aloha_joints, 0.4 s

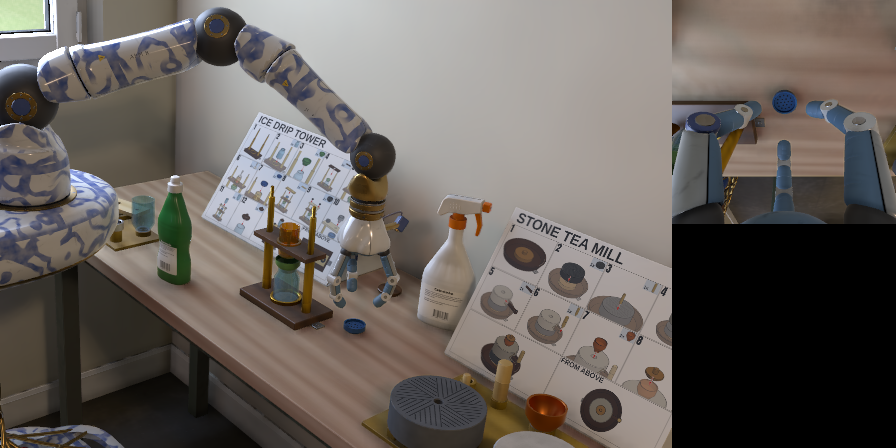R joints 28 65 -36 70 39 57 51, 453 -426 769, -1 0 -100, -50 -87 1, 58, tips 0 -38 147, 32 18 146, -32 19 146. Torso joints 494. Base. Camera -519 -1365 1441, 64 67 -37, 74 -67 8
[0.480, 1.130, -0.635, 1.225, 0.677, 1.004, 0.897, 0.41, 0.000, -0.038, 0.147, 0.032, 0.018, 0.146, -0.032, 0.019, 0.146, 0.494, 0.000, 0.000, 0.000]

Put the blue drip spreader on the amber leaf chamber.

[0.491, 1.175, -0.612, 1.218, 0.694, 0.954, 0.889, 0.41, 0.000, -0.038, 0.147, 0.032, 0.018, 0.146, -0.032, 0.019, 0.146, 0.494, 0.000, 0.000, 0.000]
